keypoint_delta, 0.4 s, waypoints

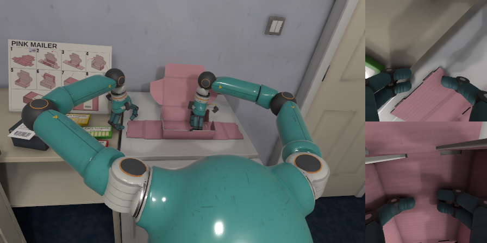R 111 623 881, -12 99 -6, 11 -5 -99, 33, tips 0 -26 129, 12 24 130, -12 25 131. L -176 622 878, 13 98 17, 61 -22 76, 46, tips 0 32 130, 12 -30 130, -12 -30 130. Base. Camera 627, 6 55 83, 99 -11 0

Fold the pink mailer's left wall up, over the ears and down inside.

R501509500498501508500499490t500497502i500512506m500500501 L505503496502499504497501497t500500500i500499502m500499501 B500500500
